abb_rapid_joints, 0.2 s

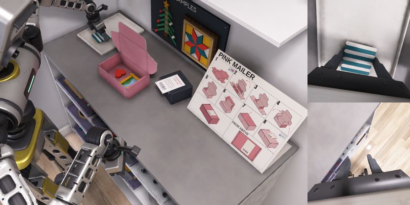R joints 65 54 -66 125 62 -93 65, 425 -198 145, 34 1 -94, 0 -100 -1, 50. L joints 82 106 -113 78 99 -48 6, 225 687 20, 17 12 -98, 59 -81 0, 85. Torso joints 458. Base. Camera 516 -695 1090, 0 64 -77, 100 0 -1
T_ROB_R: MoveAbsJ [65.0,53.9,-65.7,125.1,61.9,-92.7,65.3], vmax, fine, tool0;
T_ROB_R: g_MoveTo 50.0;
T_ROB_L: MoveAbsJ [81.6,105.9,-113.1,77.6,98.6,-48.3,5.7], vmax, fine, tool0;
T_ROB_L: g_MoveTo 85.4;
Set_torso [458.3];
Set_base [0.0,0.0,0.0];

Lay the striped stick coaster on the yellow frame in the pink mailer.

T_ROB_R: MoveAbsJ [64.9,54.0,-65.7,125.1,62.0,-92.6,65.2], vmax, fine, tool0;
T_ROB_L: MoveAbsJ [81.2,107.8,-109.2,79.9,96.5,-51.4,6.9], vmax, fine, tool0;
T_ROB_L: g_MoveTo 79.4;
